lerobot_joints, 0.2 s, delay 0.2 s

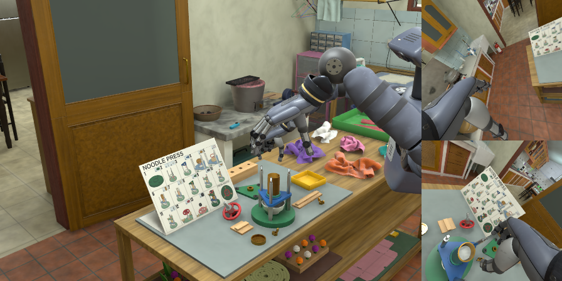R joints 88 53 -94 119 50 -73 74, 533 -192 256, 1 0 -100, 100 -2 1, 41, tips 15 8 124, 15 85 125, 6 44 74, -10 41 66, -21 39 59. L joints 10 105 30 96 104 -91 13, 414 475 579, 0 0 -100, -100 0 0, 96, tips 15 12 123, 21 -106 124, 4 -106 125, -13 -107 122, -28 -104 102. Torso joints 785. Base. Camera 317 1412 978, 25 -89 -37, -97 -26 -3
{"right_j1.pos": 87.9, "right_j2.pos": 53.5, "right_j3.pos": -94.4, "right_j4.pos": 119.3, "right_j5.pos": 49.7, "right_j6.pos": -72.6, "right_j7.pos": 74.2, "right_grip.pos": 43, "right_thumb_x.pos": 14.8, "right_thumb_y.pos": 8.5, "right_thumb_z.pos": 124.4, "right_index_x.pos": 14.9, "right_index_y.pos": 85.3, "right_index_z.pos": 125.4, "right_middle_x.pos": 6.4, "right_middle_y.pos": 43.6, "right_middle_z.pos": 73.8, "right_ring_x.pos": -10.0, "right_ring_y.pos": 40.6, "right_ring_z.pos": 65.6, "right_little_x.pos": -21.1, "right_little_y.pos": 39.2, "right_little_z.pos": 59.5, "left_j1.pos": 9.8, "left_j2.pos": 105.1, "left_j3.pos": 30.2, "left_j4.pos": 95.7, "left_j5.pos": 103.5, "left_j6.pos": -90.8, "left_j7.pos": 13.0, "left_grip.pos": 100, "left_thumb_x.pos": 15.0, "left_thumb_y.pos": 12.0, "left_thumb_z.pos": 123.1, "left_index_x.pos": 21.1, "left_index_y.pos": -105.7, "left_index_z.pos": 124.2, "left_middle_x.pos": 4.0, "left_middle_y.pos": -106.2, "left_middle_z.pos": 125.3, "left_ring_x.pos": -12.6, "left_ring_y.pos": -106.9, "left_ring_z.pos": 121.5, "left_little_x.pos": -28.1, "left_little_y.pos": -104.4, "left_little_z.pos": 102.2, "t1.pos": 785.4, "forward.pos": 0.0, "left.pos": 0.0, "turn_left.pos": 0.0}

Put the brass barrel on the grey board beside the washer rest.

{"right_j1.pos": 85.9, "right_j2.pos": 49.4, "right_j3.pos": -96.9, "right_j4.pos": 122.2, "right_j5.pos": 45.2, "right_j6.pos": -75.3, "right_j7.pos": 82.1, "right_grip.pos": 43, "right_thumb_x.pos": 14.8, "right_thumb_y.pos": 8.2, "right_thumb_z.pos": 124.4, "right_index_x.pos": 14.9, "right_index_y.pos": 85.5, "right_index_z.pos": 125.4, "right_middle_x.pos": 6.4, "right_middle_y.pos": 43.5, "right_middle_z.pos": 73.1, "right_ring_x.pos": -10.1, "right_ring_y.pos": 40.6, "right_ring_z.pos": 65.1, "right_little_x.pos": -21.4, "right_little_y.pos": 39.2, "right_little_z.pos": 58.8, "left_j1.pos": 9.7, "left_j2.pos": 105.4, "left_j3.pos": 30.3, "left_j4.pos": 95.5, "left_j5.pos": 103.8, "left_j6.pos": -90.8, "left_j7.pos": 13.0, "left_grip.pos": 100, "left_thumb_x.pos": 15.0, "left_thumb_y.pos": 12.0, "left_thumb_z.pos": 123.1, "left_index_x.pos": 21.1, "left_index_y.pos": -105.6, "left_index_z.pos": 124.2, "left_middle_x.pos": 4.0, "left_middle_y.pos": -106.2, "left_middle_z.pos": 125.3, "left_ring_x.pos": -12.6, "left_ring_y.pos": -106.9, "left_ring_z.pos": 121.5, "left_little_x.pos": -28.1, "left_little_y.pos": -104.4, "left_little_z.pos": 102.2, "t1.pos": 783.5, "forward.pos": -0.1, "left.pos": 0.0, "turn_left.pos": 0.0}
